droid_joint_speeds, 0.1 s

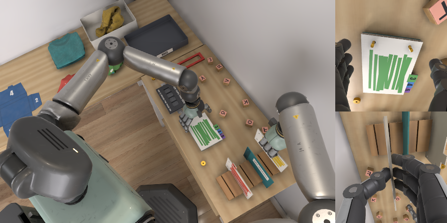R joints 118 38 -124 94 -74 23 -19, 562 -270 1011, -4 1 -100, -94 34 4, 0, tips 0 -7 144, 23 7 146, 0 8 146, -23 8 146. L joints 91 20 -109 92 -68 -1 -33, 531 65 854, 3 -5 -100, 96 -28 4, 123, tips 0 71 145, 23 -67 147, 0 -69 147, -23 -70 147. Torso joints 745. Base. Camera 191 -289 1892, 24 41 -88, 68 -72 -15

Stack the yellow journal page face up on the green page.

[0.32, -0.27, -0.16, -0.22, -0.02, 0.56, 0.08, 1.00, 0.000, 0.000, 0.000, 0.000, 0.000, 0.000, 0.000, 0.000, 0.000, 0.000, 0.000, 0.000, 0.14, 0.25, 0.13, 0.50, 0.21, -0.29, -0.10, 0.02, 0.000, 0.000, 0.000, 0.000, 0.000, 0.000, 0.000, 0.000, 0.000, 0.000, 0.000, 0.000, -0.003, 0.000, 0.000, 0.00]
